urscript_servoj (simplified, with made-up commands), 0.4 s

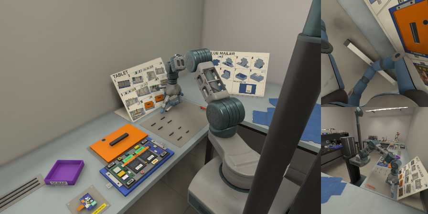R joints 27 -11 46 74 0 60 57, 668 -209 833, 0 0 -100, 29 -96 0, 160, tips 0 -127 135, 8 0 142, 0 129 133, -8 0 143. Torso joints 536. Base. Camera -138 514 1473, 68 -52 -52, -63 -78 -4
servoj([0.4723, -0.1868, 0.7956, 1.2958, -0.0057, 1.0484, 0.9963])
rq_move(0)
set_thumb([0.000, -0.127, 0.135])
set_index([0.008, 0.000, 0.142])
set_middle([0.000, 0.129, 0.133])
set_ring([-0.008, 0.000, 0.143])
set_torso([0.536])
set_base([0.000, 0.000, 0.0000])

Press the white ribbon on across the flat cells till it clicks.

servoj([0.4705, -0.1845, 0.7850, 1.2897, -0.0059, 1.0652, 0.9959])
set_thumb([0.000, -0.126, 0.135])
set_index([0.006, 0.000, 0.141])
set_middle([0.000, 0.131, 0.131])
set_ring([-0.007, 0.000, 0.141])
